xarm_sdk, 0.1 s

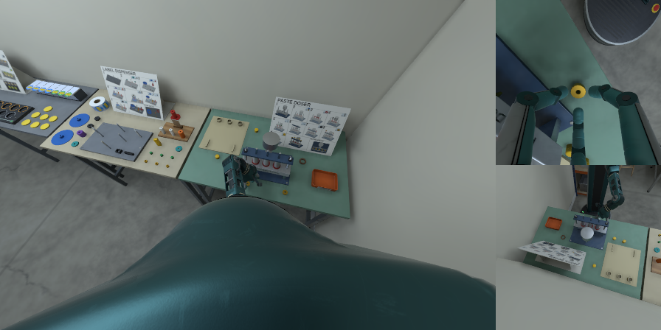R 470 -53 37, 0 -1 -100, -7 100 -1, 38, tips 0 -28 152, 24 14 152, -24 14 152. Base. Camera 95 -8 902, 49 -6 -87, -12 -99 0
arm.set_servo_cartesian([469.8, -53.5, 37.0, -179.7, -0.2, -175.9])
arm.set_gripper_position(219)
arm.move_thumb(0.0, -27.5, 152.5)
arm.move_index(23.6, 13.7, 152.3)
arm.move_middle(-23.6, 13.6, 152.3)
base.move(0.0, 0.0, 0.0)

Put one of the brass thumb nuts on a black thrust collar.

arm.set_servo_cartesian([469.8, -53.5, 28.9, -179.7, -0.2, -175.9])
arm.set_gripper_position(218)
arm.move_thumb(0.0, -27.0, 152.4)
arm.move_index(23.5, 13.5, 152.3)
arm.move_middle(-23.7, 13.6, 152.3)
base.move(0.1, 0.0, 0.0)
